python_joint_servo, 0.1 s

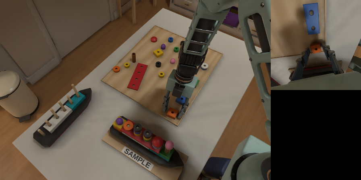R joints 24 43 -11 124 35 27 14, 340 -156 41, -5 20 -98, -98 -18 1, 54. Torso joints 386. Base. Camera 218 230 767, 35 -42 -83, -79 -61 -2
arm.servo_j([0.411, 0.743, -0.188, 2.158, 0.616, 0.476, 0.245])
arm.gripper.move(0.054)
torso.move(0.386)
base.move(0.000, 0.000, 0.000)

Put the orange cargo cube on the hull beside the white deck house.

arm.servo_j([0.417, 0.747, -0.183, 2.160, 0.620, 0.468, 0.238])
